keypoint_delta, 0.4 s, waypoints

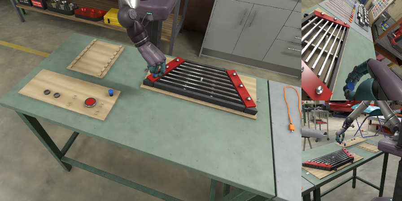R 40 543 598, 0 100 -1, 85 0 -53, 11, tips 15 33 124, 24 58 125, 7 60 125, -10 42 56, -22 41 51. Base. Camera 1525, 3 77 63, 100 -4 0

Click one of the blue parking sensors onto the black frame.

R611499543508500492493500509t502523491i498488495m499488494r500500500l501499501 B500500500
